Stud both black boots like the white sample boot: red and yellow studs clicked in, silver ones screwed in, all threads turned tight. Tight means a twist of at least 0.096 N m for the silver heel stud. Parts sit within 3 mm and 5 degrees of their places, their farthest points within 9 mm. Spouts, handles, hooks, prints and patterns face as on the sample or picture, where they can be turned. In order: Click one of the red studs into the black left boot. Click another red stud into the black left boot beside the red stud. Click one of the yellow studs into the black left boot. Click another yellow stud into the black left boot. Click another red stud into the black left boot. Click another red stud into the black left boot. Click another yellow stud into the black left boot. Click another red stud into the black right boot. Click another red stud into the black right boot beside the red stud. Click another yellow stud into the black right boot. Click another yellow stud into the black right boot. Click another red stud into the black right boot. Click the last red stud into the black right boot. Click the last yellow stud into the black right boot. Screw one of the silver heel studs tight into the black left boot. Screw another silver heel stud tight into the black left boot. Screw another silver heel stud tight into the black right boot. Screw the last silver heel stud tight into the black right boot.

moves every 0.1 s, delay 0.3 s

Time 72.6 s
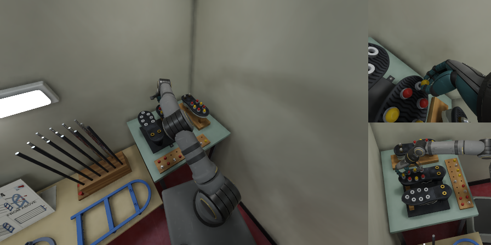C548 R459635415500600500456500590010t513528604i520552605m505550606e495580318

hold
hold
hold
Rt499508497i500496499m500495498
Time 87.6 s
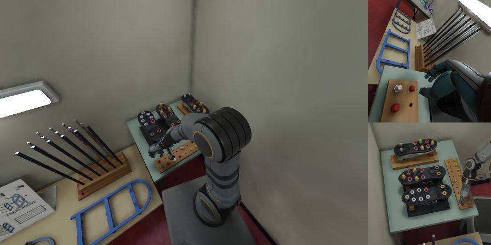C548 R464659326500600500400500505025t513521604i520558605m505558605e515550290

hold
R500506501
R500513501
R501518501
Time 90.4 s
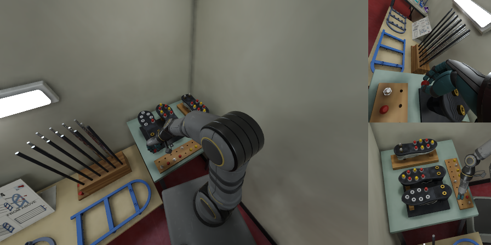C548 R460641333500600500401500512010t513528604i521550605m506551605e522547281

R473486559500508500500
R472494560500507500500e467520536
R473501557500507500500
R479510545501505501500
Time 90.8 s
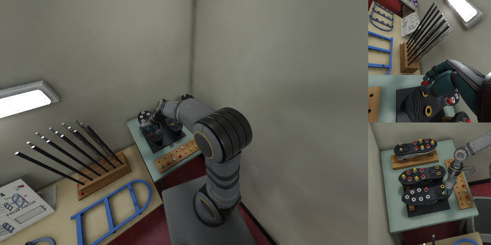C548 R452630351500600500402500522010t513528604i521550605m506551605e515551290

R486517529501504501500
R494516515
R498509506
hold
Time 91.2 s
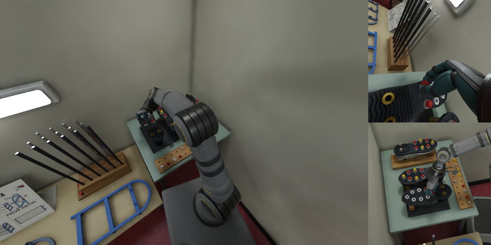C548 R443631369501600499404501529010t513528604i521550605m506551605e505558301

hold
hold
R501504500
R501508500
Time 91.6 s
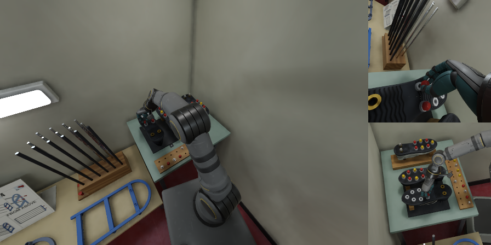C548 R442634371500600500405500530010t513528604i521550605m506551605e504560303

R501511500
R500509500
R500506501
hold
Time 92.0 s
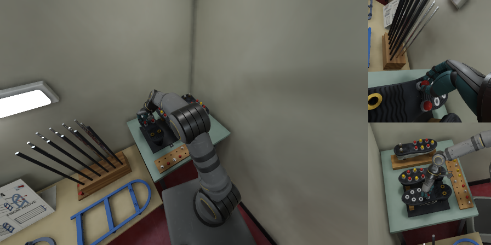C548 R442636371500600500405500530010t513528604i521550605m506551605e504560303

hold
hold
Rt502508498m500496499
Rt501503499i500498499m500499499
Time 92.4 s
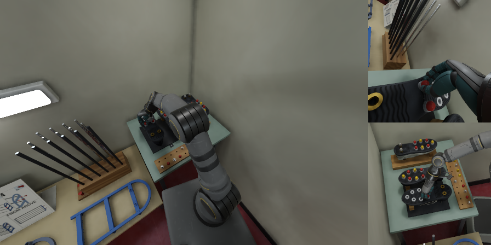C548 R442638371500600500405500530010t513528604i521550605m506551605e504561304

Rt500499500i500501500m500501500
R501499500i500502500
R501497500t500498500i500502500m500502500
R501494500t500498500i500503500m500503500
R501491500t500496500i500503500m500504500
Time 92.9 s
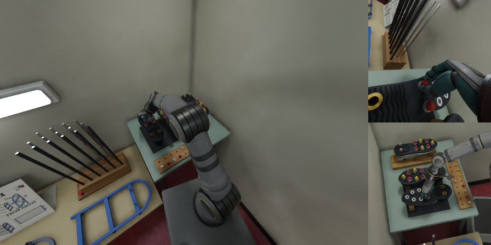C548 R442638371500600500405500530013t513526604i521551605m506552605e504561304

R501490500t500503500i499497500m500497500
Rt500505500i499495500
Rt500505500i499494500
R500500500t500504500i500494500m500495500
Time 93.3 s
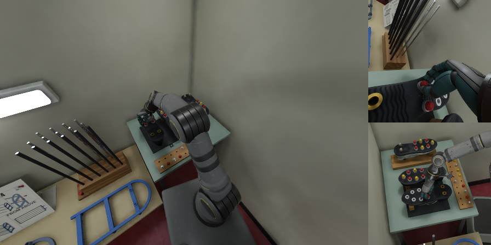C548 R442636371500600500405500530019t513523604i521554605m506555605e504560303

R500501500t499504500i500494500m500495500
R500502500i500494500m500495500
R500502500t500504500m500495500
R501505500t500504500i500497499m499500500
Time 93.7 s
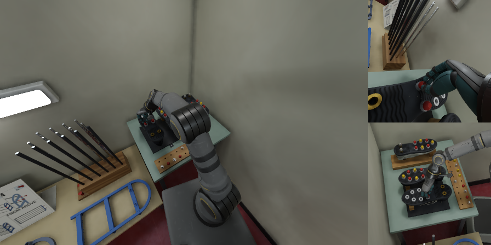C548 R442635371500600500405500530007t513529604i520547606m506549605e504560303

R501509500t500502500i500497499m500499500
R502512500t501506498i499495498m499496498
R501514500
R501515500
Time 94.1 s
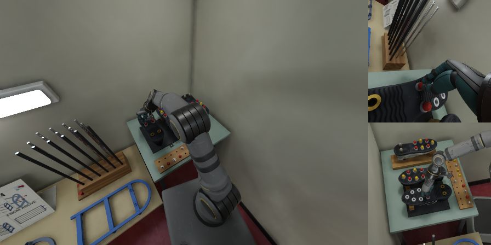C548 R442635371500600500405500530000t513532605i520542606m505547606e504560303

R502516500
R502516501
hold
hold
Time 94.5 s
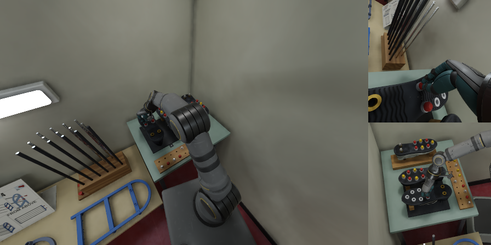C548 R441636372499600501405499530000t512532604i520541605m505547605e504560304

R502507500t501505499i499498499m500496499
R502498500t500502500i500499500m500499500
R506487499t500499500i500501500m500501500
R512479496499501499500t500499500m500500499
R528478490500503500500t500497500i500503500m500502500
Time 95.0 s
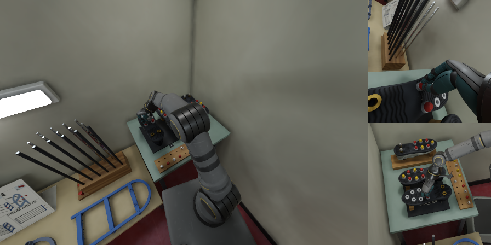C548 R441636372499600501405499530000t512532604i520541605m505548605e504560304

R544485484500504500500t500492500i501512500m500507500
R557493479500505500500t501489500i501518501m500511500
R562498477500505500500t501491500i501517501m500508500
R564502476500505500500i500510500
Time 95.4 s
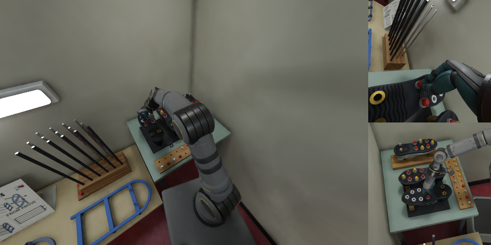C548 R447630369500600500405500532001t512530604i520540605m505549605e510555298

R564505476499504500500
R562511477499504499500
R560519477499504499500
R557528479500505499500
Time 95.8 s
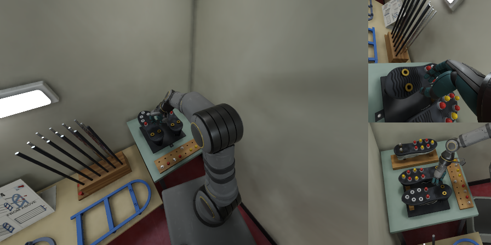C548 R468629361499600501407499538024t513521604i521558606m505558605e521549287

R554535480500505500500
R550541482499505500500
R547544483499505499500
R544546484499505499500
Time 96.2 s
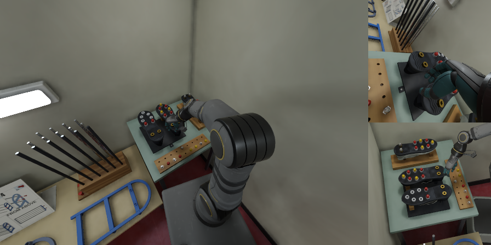C548 R489636354500600501410499543025t513520604i521558606m505558605e527547280

R540546485500505499500
R529543489
R517537494500502499500
R507524498
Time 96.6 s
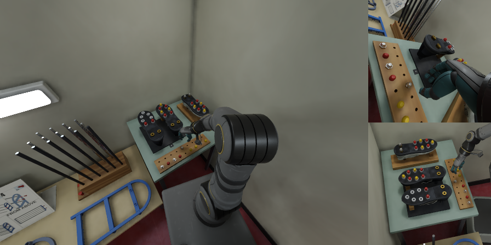C548 R505651347500600500412500548025t513520604i521558606m505558605e527548286

R502512500
hold
hold
hold
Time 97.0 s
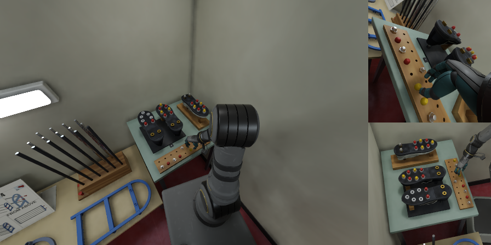C548 R511663345500600500414500550025t513520604i521558606m505558605e526550294

hold
hold
R499500501
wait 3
R500507500e494503508
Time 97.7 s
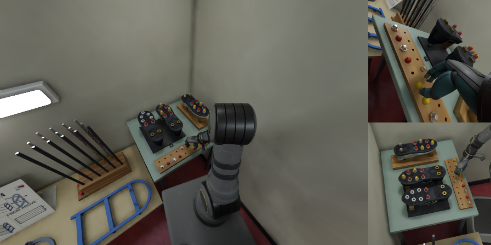C548 R511664345500600500413500550025t513520604i521558606m505558605e525550294

R500514500
R500518501
R500517501t500503500i499496500m500497500
R500511500500501501500t500505500i499494500m500495500
R500506500i500494500
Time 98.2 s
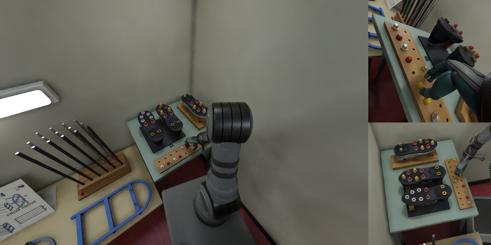C548 R511666345500600500413500550025t513520604i521558606m505558605e524551296

R500501500500500500500t500504500i500494500m501495500
Rt500503500i500494500m501495500
Rt500504500i500494500m500495500
Rt500501499i500498499m500499499
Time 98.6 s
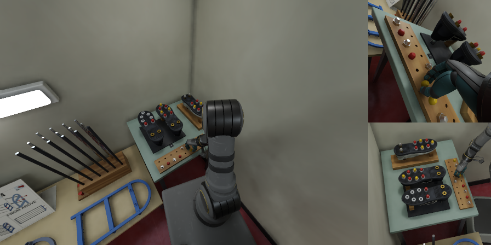C548 R511670345500600500414500551016t513525604i520552606m505553605e523554301

Rt500506498i499497498m499498498
Rt501511497i499495498m500496498
hold
Rt501508498i499496499
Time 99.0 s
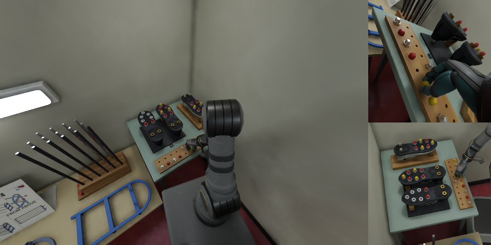C548 R511670345500600500414500550012t513525605i521549606m505551606e523554301

Rt501507498i499495498
R501498501
R501490501
R500479501
